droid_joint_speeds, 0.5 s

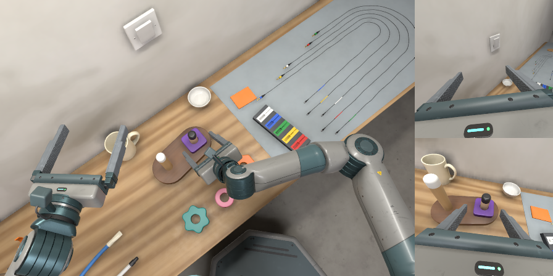R joints 74 -10 -86 109 -150 83 68, 486 323 69, 53 56 -64, 73 -69 0, 98. L joints 81 125 -42 144 83 -48 -136, 387 509 393, 95 9 -29, 10 -100 1, 128. Torso joints 573. Camera 205 177 961, 33 13 -94, 14 -99 -9

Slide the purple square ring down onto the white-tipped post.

[-0.03, -0.03, -0.01, -0.17, -0.01, -0.13, -0.06, 0.23, 0.00, 0.00, 0.00, 0.00, 0.00, 0.00, 0.00, 0.00, 0.000]
